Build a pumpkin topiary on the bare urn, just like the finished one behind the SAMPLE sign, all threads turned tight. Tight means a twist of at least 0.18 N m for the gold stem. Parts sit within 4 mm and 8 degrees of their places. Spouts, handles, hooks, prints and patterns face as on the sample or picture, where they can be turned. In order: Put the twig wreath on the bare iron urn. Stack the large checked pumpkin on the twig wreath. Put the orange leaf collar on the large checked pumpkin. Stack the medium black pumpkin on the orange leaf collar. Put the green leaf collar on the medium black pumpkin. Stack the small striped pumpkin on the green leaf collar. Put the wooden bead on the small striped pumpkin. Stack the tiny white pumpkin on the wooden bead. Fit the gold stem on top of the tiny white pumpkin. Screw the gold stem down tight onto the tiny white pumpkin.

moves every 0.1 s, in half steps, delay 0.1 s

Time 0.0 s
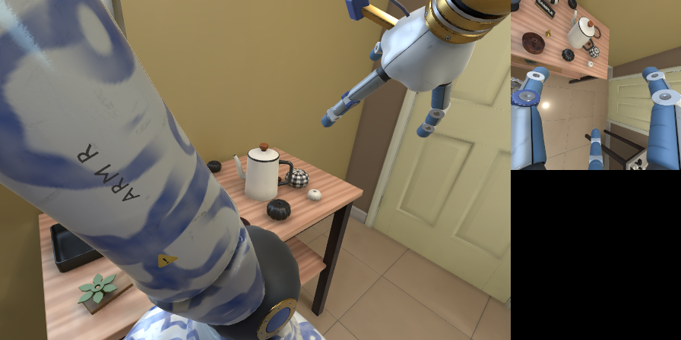C528 R545522347502567575590467527142t500418647i571541647m429541647e468485272

hold
B500498501
B500492502
B500484504
B500476507
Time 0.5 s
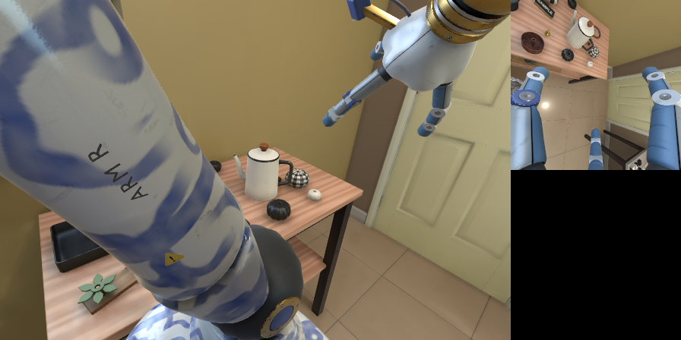C528 R547521348502567575590467527142t500418647i571541647m429541647e469485272

B500468509
B500461511
B500456513
B500452514
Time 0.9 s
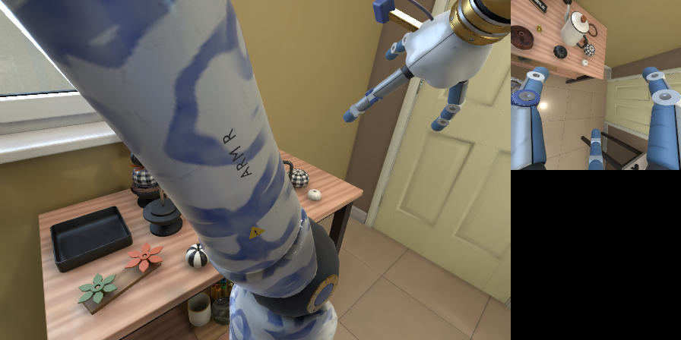C528 R558521356500567575589467530142t500418647i571541647m429541647e480485278

B499448515
B500445516
B500443517
B500443517
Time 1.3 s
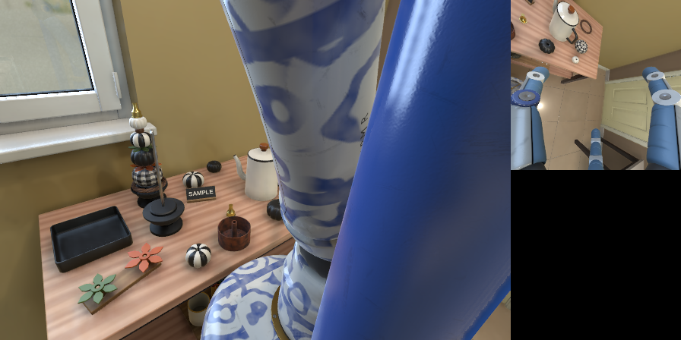C528 R574521369496567575588467534142t500418647i571541647m429541647e500485287

B500442516
B500445515
B500448515
B500453514
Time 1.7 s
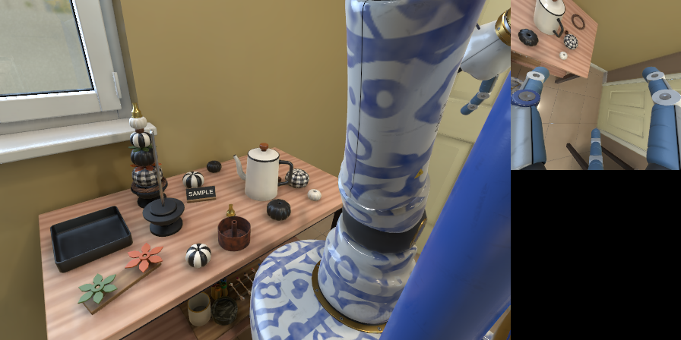C528 R591522384493567574586467538142t500418647i571541647m429541647e521485298

B500457512
B500464510
B500471509
B500479507
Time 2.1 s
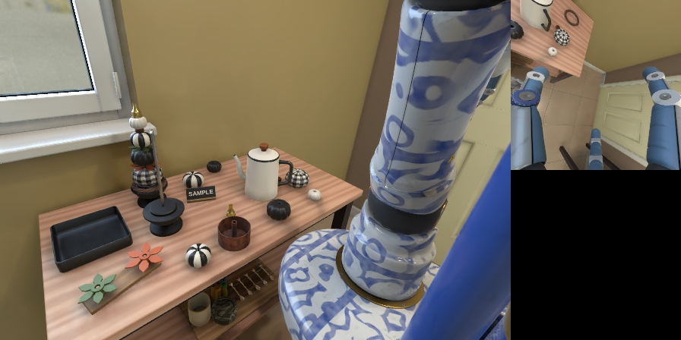C528 R603522395490567574585467541142t500418647i571541647m429541647e536485308

B499486504
hold
hold
hold
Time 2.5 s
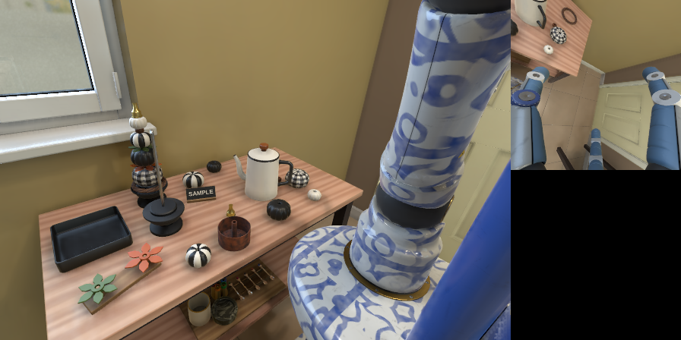C528 R606522398489567574584467542142t500418647i571541647m429541647e542485311

hold
hold
R504508510499498498500t500502500i499499500m501499500
R509518522496496495500t500509503i489493504m511493504
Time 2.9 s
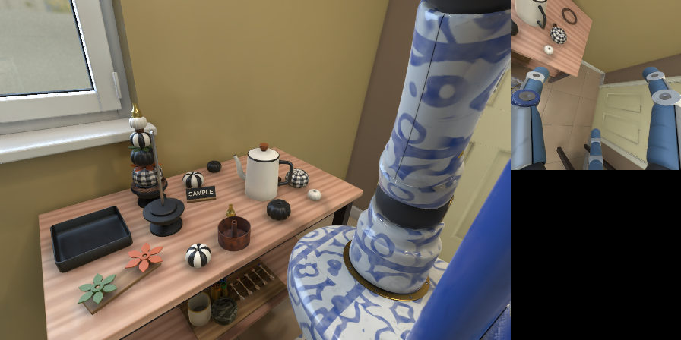C528 R606522398490567574584467542142t500418647i571541647m429541647e542485311

R517534541493494492500t500502500i499499500m501499500
R522548558491492489500t500505501i493496502m507496502
R524560572489490488500t500515503i480489504m520489504
R522564579488490486500t500500499i499500500m501500500
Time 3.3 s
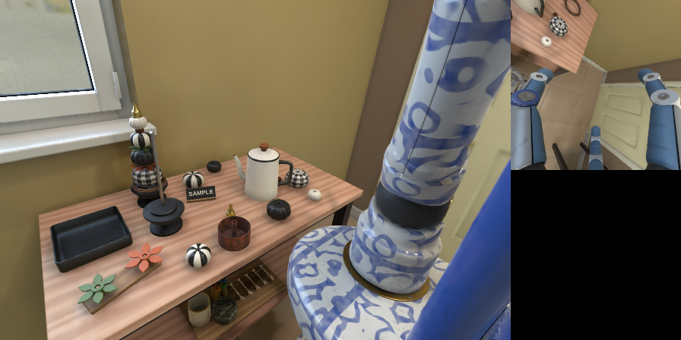C528 R610530407490571569580465548131t500425648i564536649m436536649e548481316

R516568582487488485500t500507501i491495501m509495501
R512570583487488485500t500490497i513507495m487507495
R502570581488488486500
R492568582487488488500
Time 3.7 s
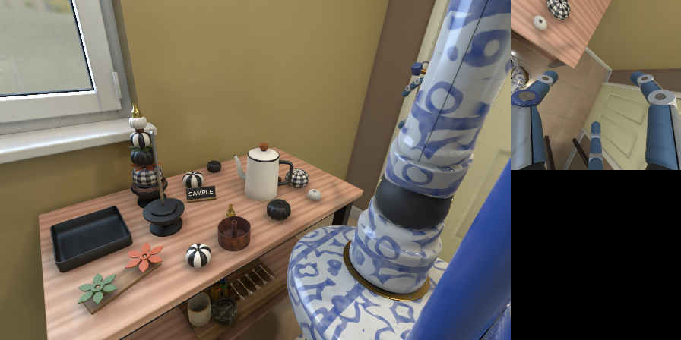C528 R613545424491579561571463559125t500427648i560535649m440535649e561476329

R482568582487486488500
R472568580487486488500
R458566577488486486500
R447560570489486488500
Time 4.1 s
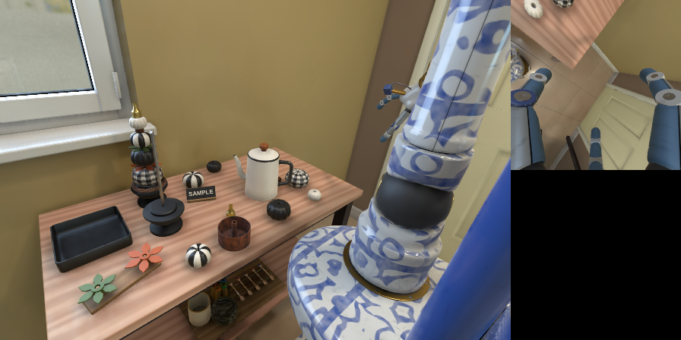C528 R609560441492586551562464570140t500422647i567538646m433538646e571475345

R435558565488486489500
R428554563486486491500
R420550557486484491500
R416546553486484491500
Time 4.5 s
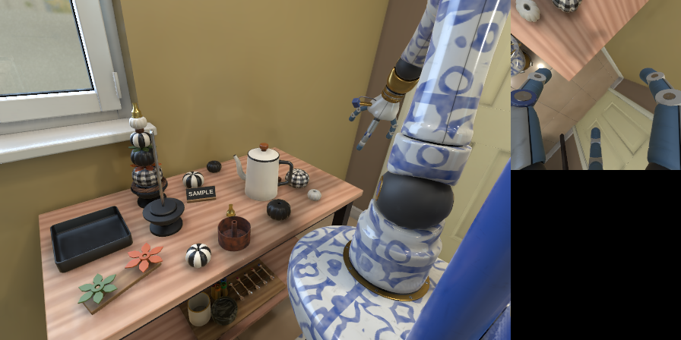C528 R596572455494591541551467580140t500422647i568539646m432539646e576477358

R412544548488484492500
R409542545488484492500
R407540542488484492500
R407538539486484493500e479530564
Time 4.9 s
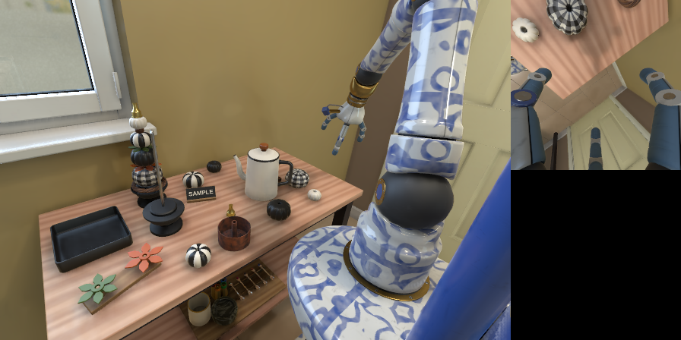C528 R577582465495595531539473588140t500422647i568539646m432539646e574481373

R405538538486484493500e477534565
R408536538488484495500
R404536536488484495500
R406538535488484495500
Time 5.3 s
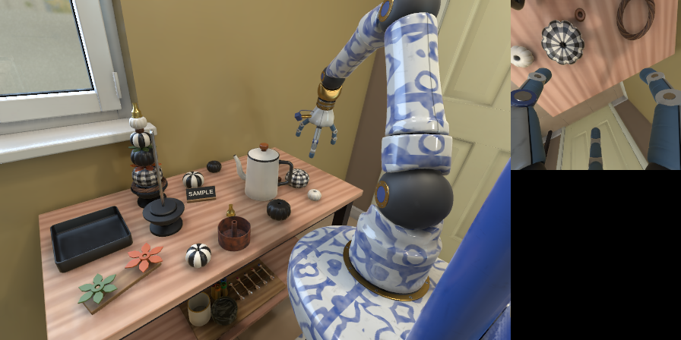C528 R557590473497598520527481594140t500422647i568539646m432539646e569489387

R406540535486484496500
R406540535486484496500
R407542534486484496500
R409544532487482498500
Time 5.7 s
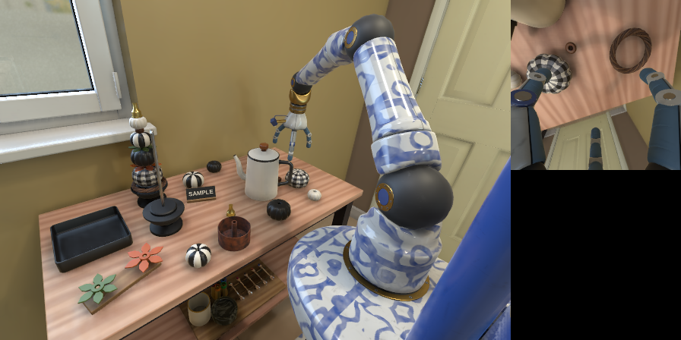C528 R537598481499600509515491598140t500422647i568539646m432539646e559501401

R417546530489484499500
R429544528492488499500
R449536521494494500500
R471524512497496500500
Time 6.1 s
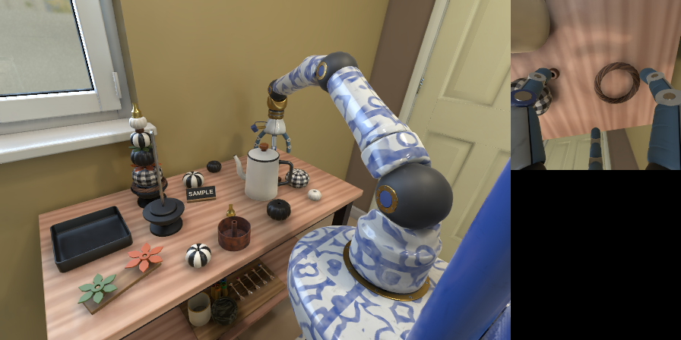C528 R520608487500600500505500600140t500422647i568539646m432539646e549519413

R487510506
hold
R500500500
hold
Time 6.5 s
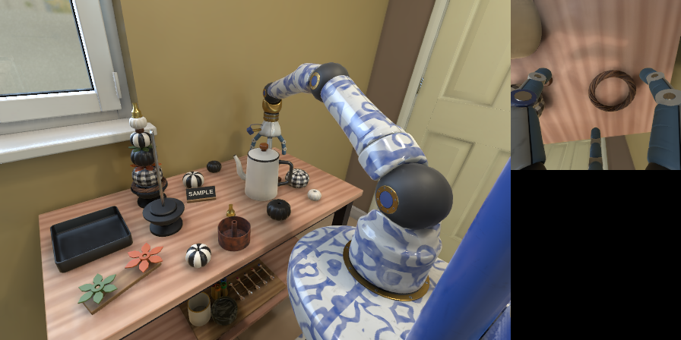C528 R518610488500600500503500600140t500422647i568539646m432539646e546526415

hold
R501508502
R503520503
R503534503
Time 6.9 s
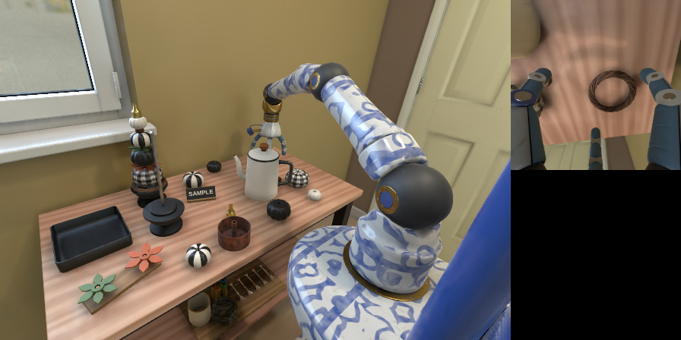C528 R518612488500600500504500600140t500422647i568539646m432539646e546526415

R504540505
R503542503
R501540502
R500532500
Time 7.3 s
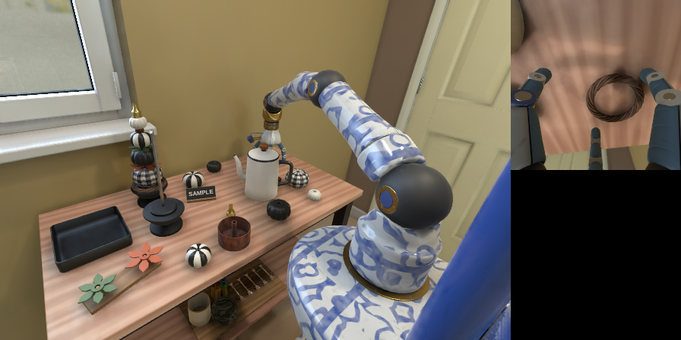C528 R518620488500600500504500600140t500422647i568539646m432539646e546530417

R500522500
R500510500
hold
hold
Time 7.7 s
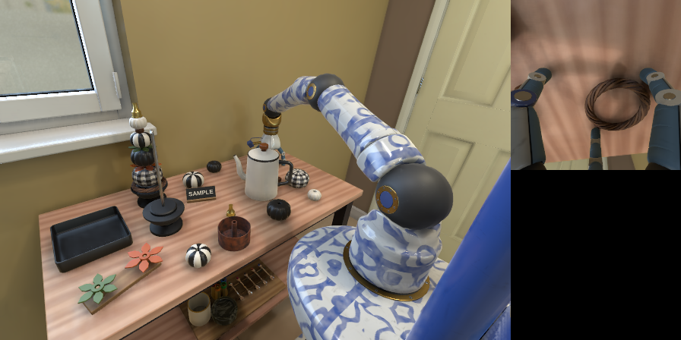C528 R518624488500600500504500600140t500422647i568539646m432539646e546532417

Rt500501500m501501501
R501500502t500504500i497499500m504499500
Ri496498501m504498501
R501500504t500506502i492496503m509495503
R500500506t500506502i492495503m509495503
R500500506t500505501i493496502
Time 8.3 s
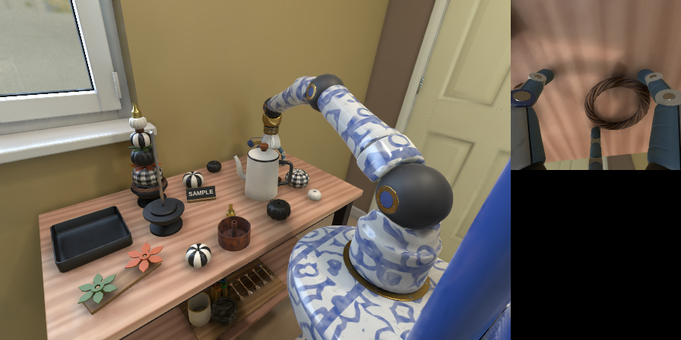C528 R519624489500600500504500600133t500425647i564537647m434537647e546533418

R500502506
R500504506t500502500m506498501
Rt500502500i496499500m506498501
Rt500502500i496499500
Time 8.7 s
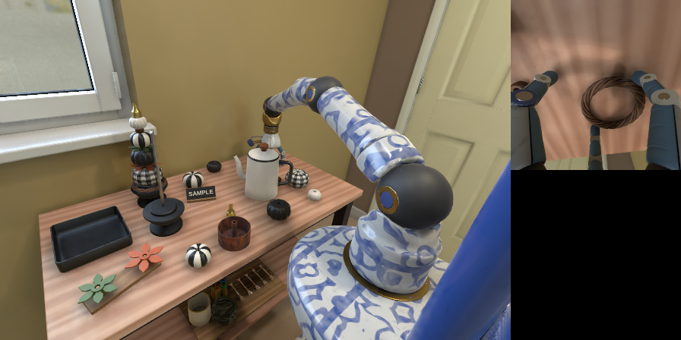C528 R519623490500600500504500600122t500430648i559533649m439534648e546534418

Rt500503500i495499500m507498500
Rt500503500i495498500
R500502500t500503500m508497500
R499490498t500504500i494497500
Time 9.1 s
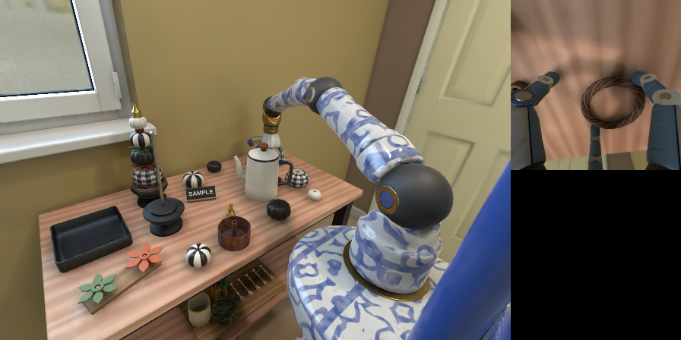C528 R519623490500600500504500600119t500433648i558533648m440533648e545534418

R497474497m508497501
R493446495501494502500m507498501
R488424489501488502500
R480410483501482502500
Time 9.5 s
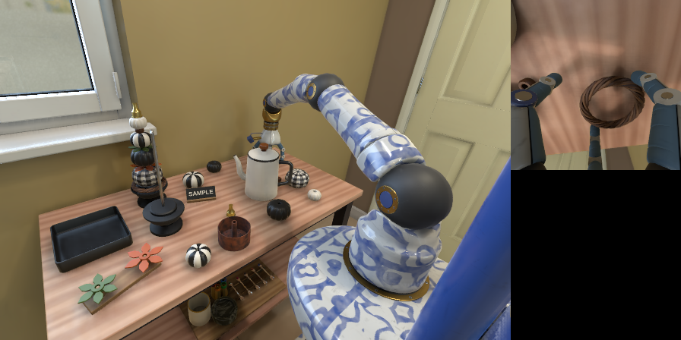C528 R518618490500600500502500600115t500436648i559531647m441532647e546531417

R472404477503478500500
R466402471502476499500
R461404465500476500500
R457410460501476502500
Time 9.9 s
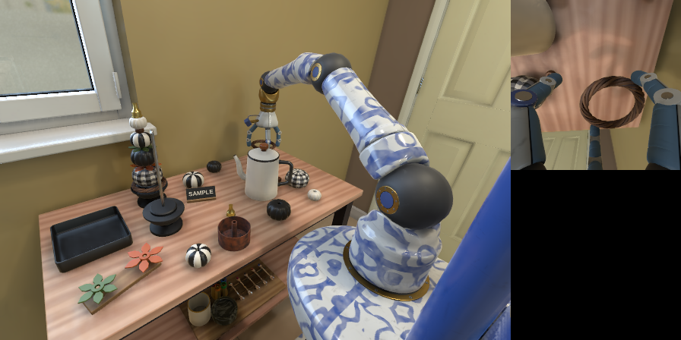C528 R512598485499600502487498599115t500437648i559531647m441532647e545519411

R455414455501474502500
R451418447502474499500
R450426443502476499500
R447430437500476500500
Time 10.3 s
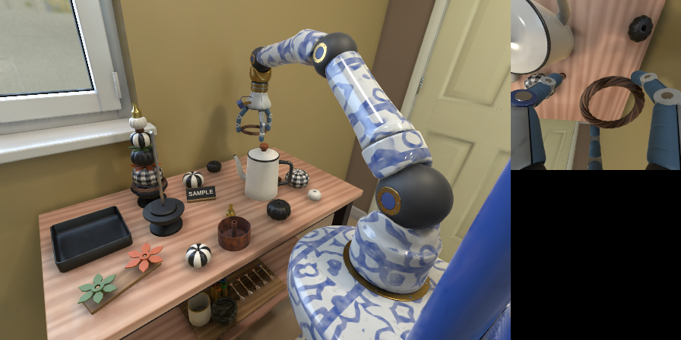C528 R503579476498600503469496595115t500437648i559531647m441532647e543509403

R449436433500476500500
R446440430500476500500
R445444426500476500500
R445448423499474498500e494474466
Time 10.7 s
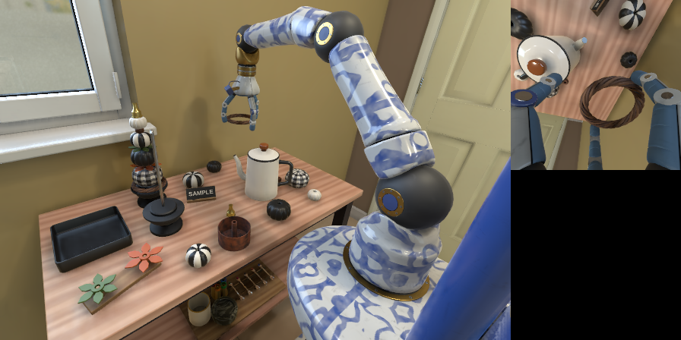C528 R491565462498600504452495588115t500437648i559531647m441532647e541500394

R446452420499474498500e492478467
R447458419499476498500e489480467
R447460416499476498500
R446464414499476498500
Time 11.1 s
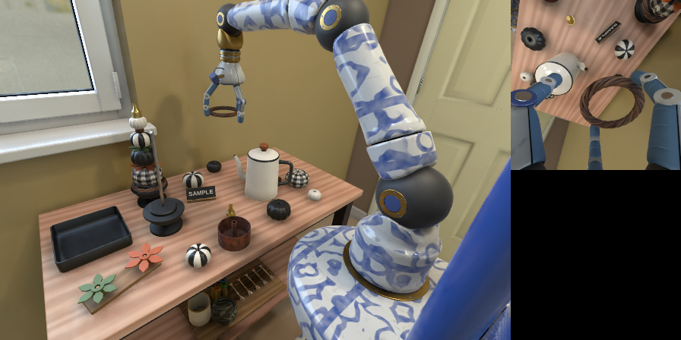C528 R479555446498600504437496578115t500437648i559531647m441532647e539495386

R446466414499476498500
R446468412499476498500
R448470410497474500500
R449474412497474500500
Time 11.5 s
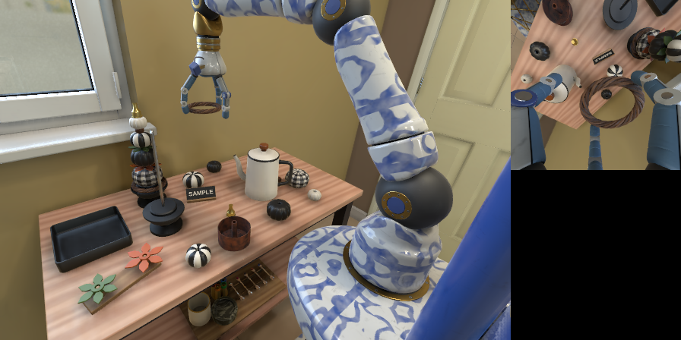C528 R468548427499600503424497565115t500437648i559531647m441532647e535492379

R449478409497476500500
R449482409499476498500
R451484408497476497500
R453492413496480498500
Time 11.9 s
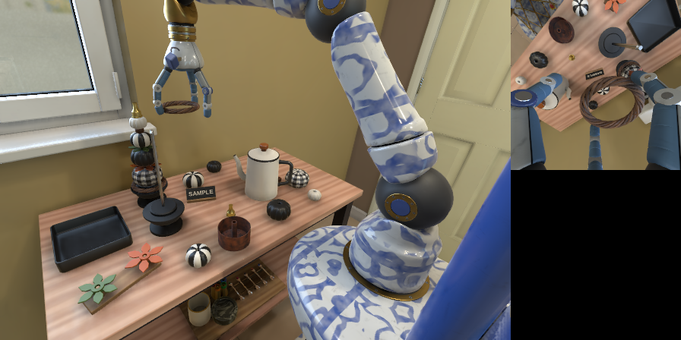C528 R456543408499600502413498550115t500437648i559531647m441532647e530491373

R460502424497484500500
R471506443497488500500
R482506465
R492504485500498500500
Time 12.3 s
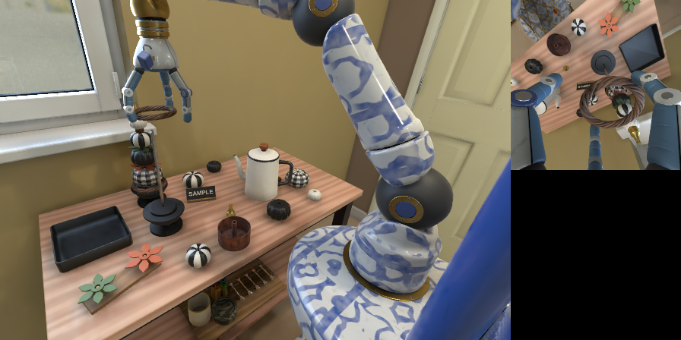C528 R448543392500600500408500539115t500437648i559531647m441532647e525493369

hold
hold
hold
hold
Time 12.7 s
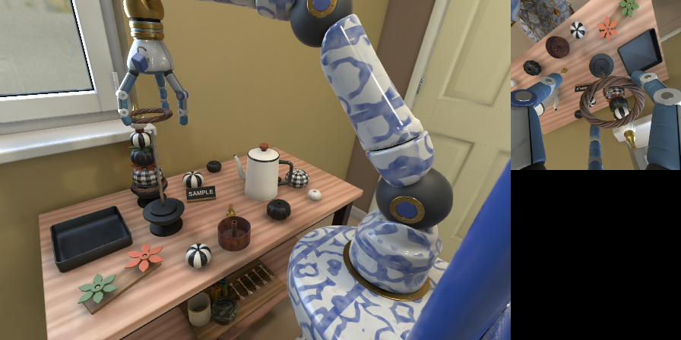C528 R447543390500600500407500538115t500437648i559531647m441532647e524493368

hold
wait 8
R500512500
R500528500
R501548502500500503500
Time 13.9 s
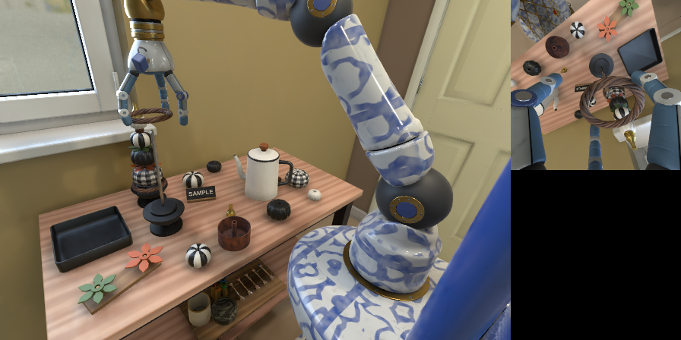C528 R447544390500600500407500538115t500437648i559531647m441532647e524493369

R501562502501500504500
R503568500505500512500
R502566499507500520500
R506560498508500525500
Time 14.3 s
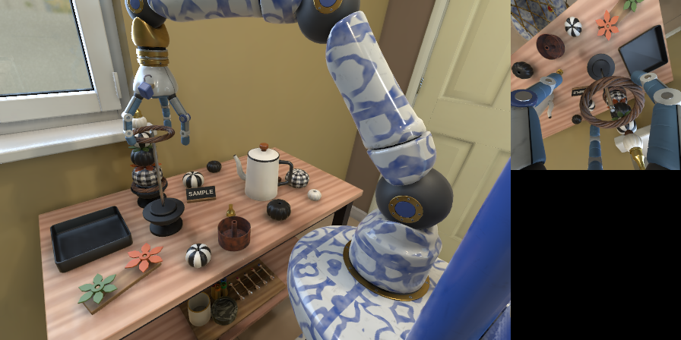C528 R447557391496600502408496538115t500437648i559531647m441532647e528490369

R504560499510500526500
R503566500509500519500
R503570500505500512500
R500576500502500506500
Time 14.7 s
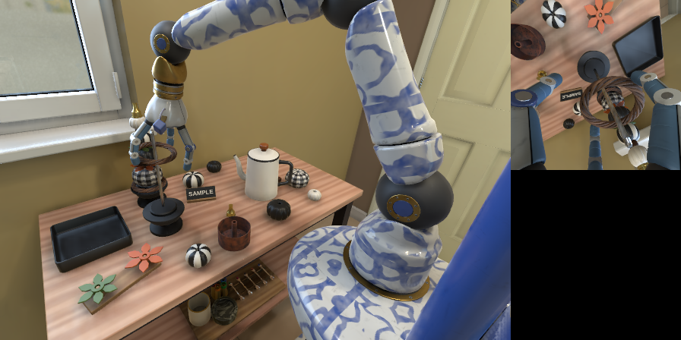C528 R447570390480598508410479537115t500437648i559531647m441532647e535486366

R500576500e485516519
R500576500
R500576500
R500574500
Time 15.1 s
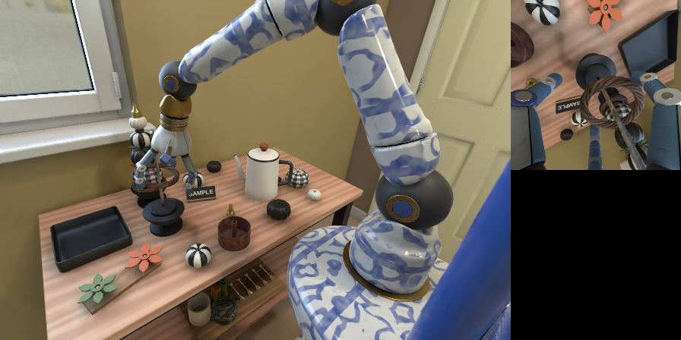C528 R447587391478597509410476537115t500437648i559531647m441532647e532489369

R500576500
R500572500
R502564499
R500546500
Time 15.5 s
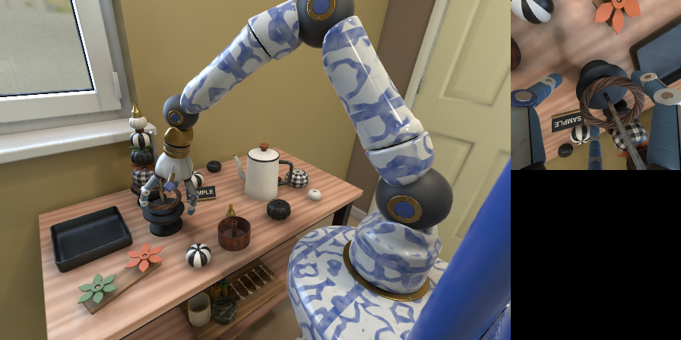C528 R447603390478597509410476537115t500437648i559531647m441532647e525494372

R500528500
R500512500
hold
hold
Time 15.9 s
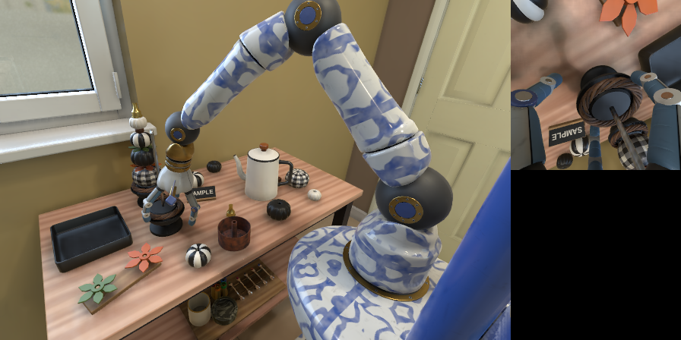C528 R447610390478597509410476536115t500437648i559531647m441531647e522496373

hold
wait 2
R503500500t500498500i495500501m505499501
R504500499t500493500i501503501m500503501
R506500498t500488499i507507500m494506500
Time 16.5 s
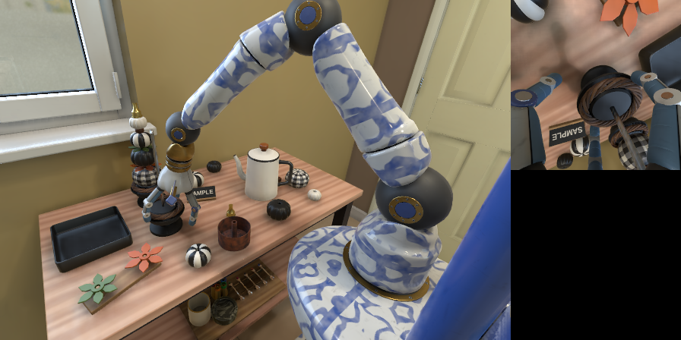C528 R447610390478597509410476536116t500435648i559531647m441532647e522496373

R506502498t500488499i508507499m492507499
R506502498i507505499m493505499
R504500499i503502499
R504500499
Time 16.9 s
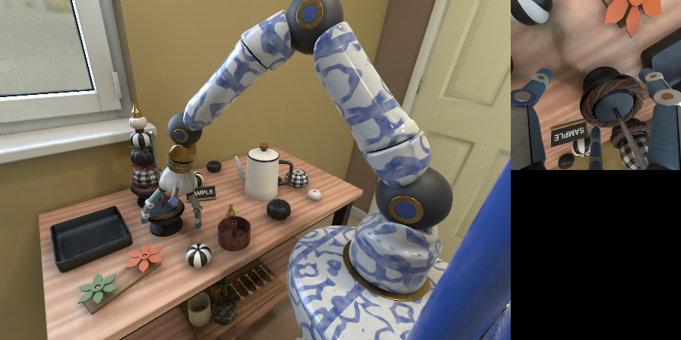C528 R448610390478597509410476536139t500422647i567539647m433539647e523496373

R503498500
R503488500
R504472502t500504500i498499500m502499500
R516450512504496502500t500509500i493496500m507496500
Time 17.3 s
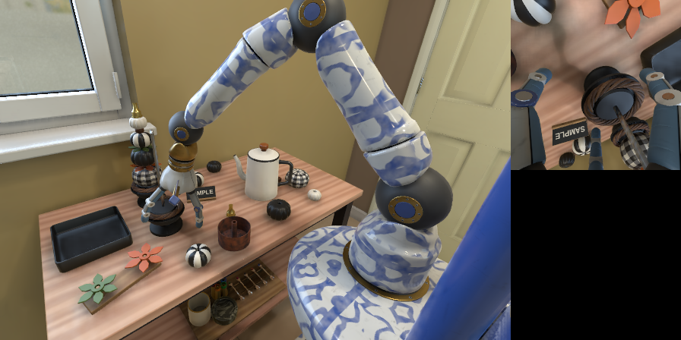C528 R449609390478597509410476536140t500422647i567539647m432539647e524495372

R531432526507494502500t500512500i490494500m510494500
R547428541510490502500i490495500m509494500
R558430550513488502500t500506500i490495500m509495500
R564436558514488501500t500504500i496498500m503498500
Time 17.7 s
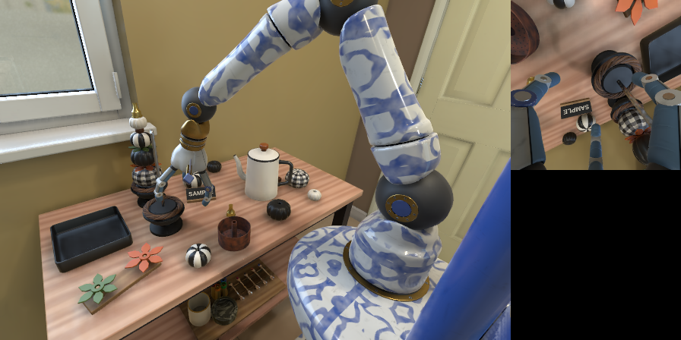C528 R456595396475596514409472530115t500435647i556532647m443533647e534488370

R568442560514488501500t500505500i496498500m503498500
R571450563513486499500t500503500i500499500m500500499
R575454564511486501500t500498500i494496500m506497500
R578460564510486499500t500498500i499499500m501500500
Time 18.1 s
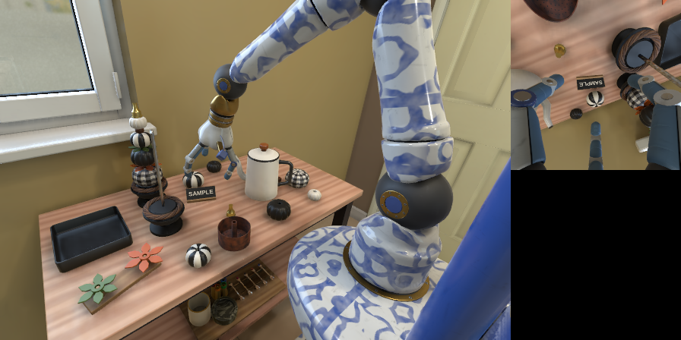C528 R471583409473594520407469518105t500439647i552530647m446531647e548481365

R578464564510486499500t500499499m501499500
R579468566507486499500t500507500i494497500m507496500
R584474565506486500500t500503500i501501500m501499500
R587480565503486500500t500504500i497499500m503498500
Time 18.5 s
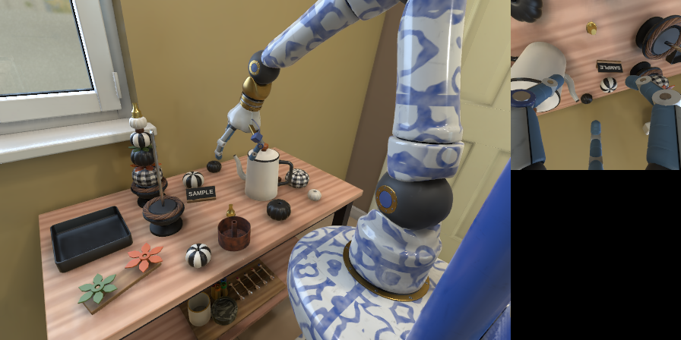C528 R488575423470593523406468506097t500441647i548527647m451528647e558478360

R588484567503484500500t500499500i503502500m497502500
R588490564500484500500
R588496561497484500500t500499500
R591504561496484501500
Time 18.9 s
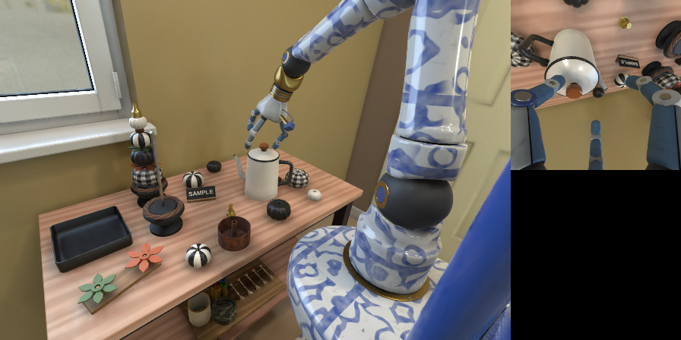C528 R507573436467592520406467496100t500441647i550529647m450529647e564477360

R593514560494484502500e539514551
R591522555493482501500e546520561
R592530553491482502500
R588542548489482502500
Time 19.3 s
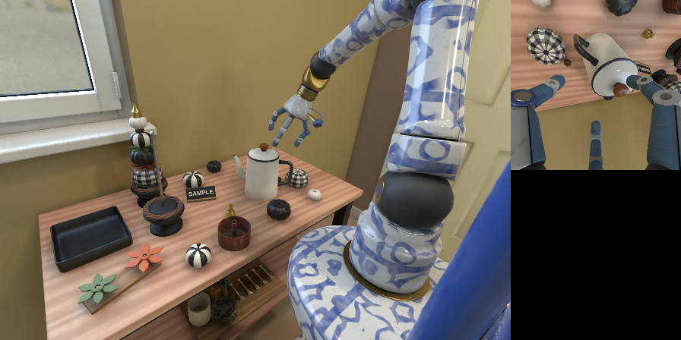C528 R527576448463592510408465485101t500441647i550529647m449529647e572480371

R585552545489482502500
R578562540487482503500
R570572531486484505500
R555578523487486503500
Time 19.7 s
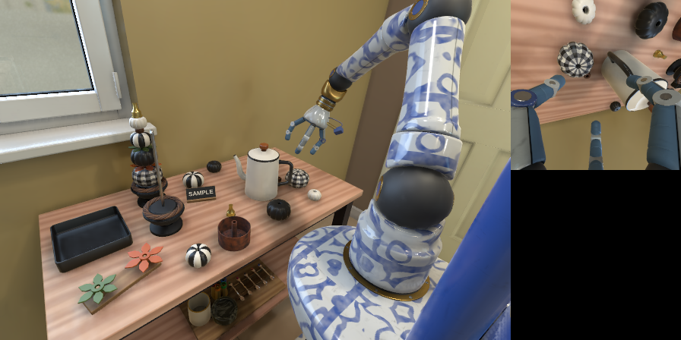C528 R544588456460591496411460477101t500441647i550529647m449529647e583490387

R539578517490488504500
R521560508494492502500
R508538503
R500518500
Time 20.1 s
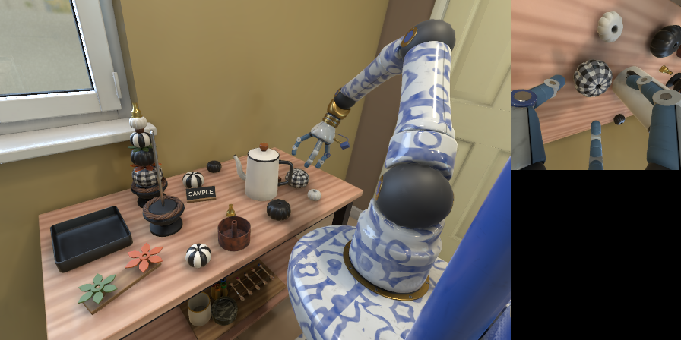C528 R552602459458590486415456473101t500441647i550529647m449529647e590502399

hold
R500500500
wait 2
R496508498
R489520496
